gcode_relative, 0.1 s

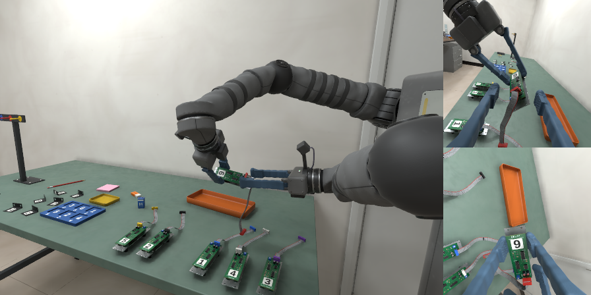R 559 -259 230, -30 -66 -69, -40 -57 72, 33. L 476 -216 227, 82 -55 -13, -55 -83 5, 70. Camera 626 400 430, -10 -98 -18, -100 9 2

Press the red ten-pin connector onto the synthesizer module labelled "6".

T1 G91 G1 X0.0 Y0.0 Z0.0 A0.0 B0.0 C0.0 S0.5
T2 G91 G1 X-0.3 Y-0.8 Z-0.5 A2.2 B-2.6 C0.8 S69.8
